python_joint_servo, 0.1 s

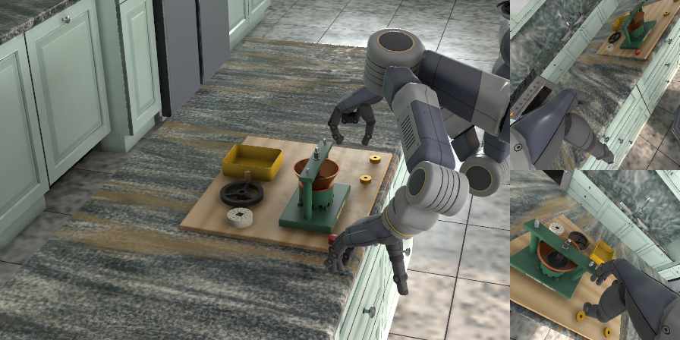R joints 5 13 21 122 5 -98 -14, 421 -315 1032, -1 0 -100, 98 -18 -1, 43, tips 15 18 124, 24 76 125, 6 76 125, -10 40 66, -22 39 59. L joints -21 100 102 122 -66 -101 -135, 369 290 1084, 0 0 -100, -82 57 0, 96, tips 15 12 123, 21 -105 124, 4 -106 125, -13 -107 122, -28 -104 102. Torso joints 696. Base. Camera 384 1392 1865, 14 -87 -47, -99 -14 -3
right.servo_j([0.079, 0.227, 0.373, 2.122, 0.093, -1.715, -0.248])
right.gripper.move(0.043)
right.move_thumb(0.015, 0.018, 0.124)
right.move_index(0.024, 0.076, 0.125)
right.move_middle(0.006, 0.076, 0.125)
right.move_ring(-0.010, 0.040, 0.066)
right.move_little(-0.022, 0.039, 0.059)
left.servo_j([-0.373, 1.745, 1.780, 2.125, -1.155, -1.760, -2.360])
left.gripper.move(0.096)
left.move_thumb(0.015, 0.012, 0.123)
left.move_index(0.021, -0.105, 0.124)
left.move_middle(0.004, -0.106, 0.125)
left.move_ring(-0.013, -0.107, 0.122)
left.move_little(-0.028, -0.104, 0.102)
torso.move(0.696)
base.move(0.000, 0.000, 0.000)

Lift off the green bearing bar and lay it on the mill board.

right.servo_j([-0.028, 0.354, 0.349, 2.098, -0.020, -1.799, -0.172])
right.move_middle(0.006, 0.075, 0.125)
right.move_little(-0.021, 0.039, 0.059)
left.servo_j([-0.371, 1.744, 1.782, 2.125, -1.154, -1.760, -2.361])
left.move_index(0.021, -0.106, 0.124)
